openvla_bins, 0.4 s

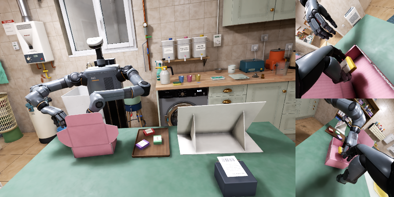R -526 158 1010, 26 92 28, 92 -14 -37, 60, tips 17 8 123, 27 85 125, 6 85 125, -16 85 121. L -362 218 983, 13 97 19, 99 -13 0, 45, tips 17 -18 123, 27 -80 125, 6 -79 124, -14 -43 57. Base. Camera 614, -10 -93 -35

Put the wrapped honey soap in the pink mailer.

128 128 128 128 128 128 160 128 128 128 128 128 128 128 128 128 128 128 128 133 179 148 127 129 129 80 128 128 128 128 128 128 128 128 128 128 128 128 128 128 128
